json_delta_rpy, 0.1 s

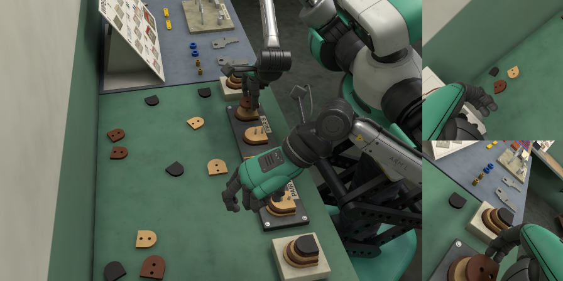R 387 -130 932, -1 -1 -100, -10 -99 1, 43, tips 16 16 125, 24 74 125, 7 74 126, -10 41 60, -22 40 55. L 524 259 1030, 0 0 -100, -99 10 0, 62, tips 15 -8 125, 23 -85 125, 6 -85 126, -10 -40 66, -21 -39 60. Camera 711 658 1624, -18 -68 -71, -96 27 -1

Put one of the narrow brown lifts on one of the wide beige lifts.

{"right": {"position": {"x": -0.8, "y": 0.3, "z": -3.6}, "grip": 0.30}}
